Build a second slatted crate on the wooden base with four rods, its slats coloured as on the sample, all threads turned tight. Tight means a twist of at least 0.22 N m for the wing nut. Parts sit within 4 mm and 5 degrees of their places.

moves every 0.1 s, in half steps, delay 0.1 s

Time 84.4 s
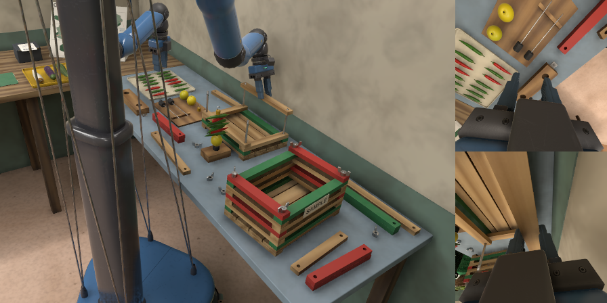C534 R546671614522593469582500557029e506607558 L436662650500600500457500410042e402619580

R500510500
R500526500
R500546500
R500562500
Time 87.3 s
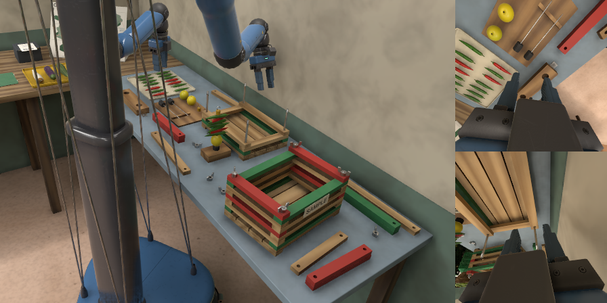C534 R546661614522592469582500557042e506607557 L436662650500600500457500410042e402619580

B489481500
B484472500
B481466500
B479462500
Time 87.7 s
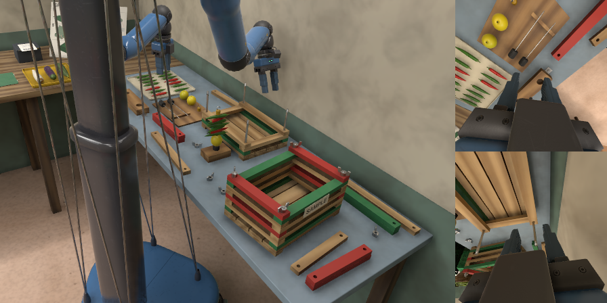C534 R552662606522592468582500557042e510607550 L441662643500600500457500410042e407619573

B478461500
B479463500
B481467500
B485473500
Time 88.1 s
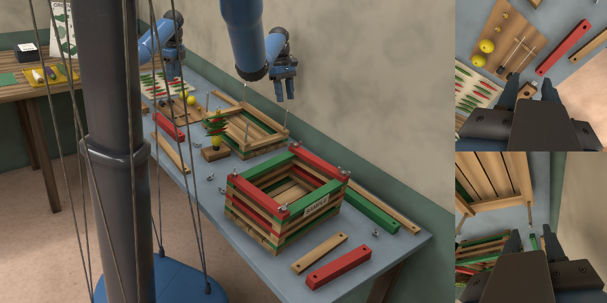C534 R564661588522593469582500557042e522607534 L454662625500600500457500410042e418619557

B489481500
B494490500
hold
hold
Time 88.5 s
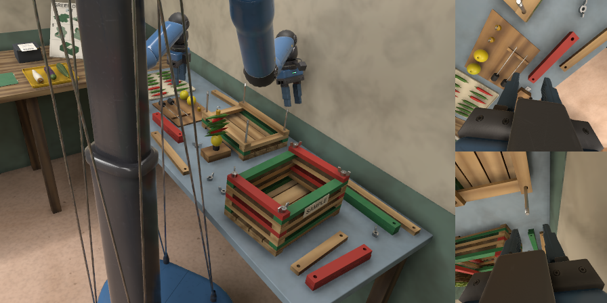C534 R569661581521593469582500557042e528607525 L459661618500600501457500410042e424619548

hold
hold
hold
hold
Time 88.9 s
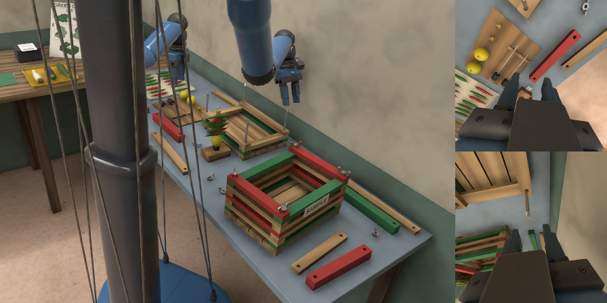C534 R568662583522592468582500557042e527607526 L457662619500600500457500410042e424619548

hold
hold
hold
hold
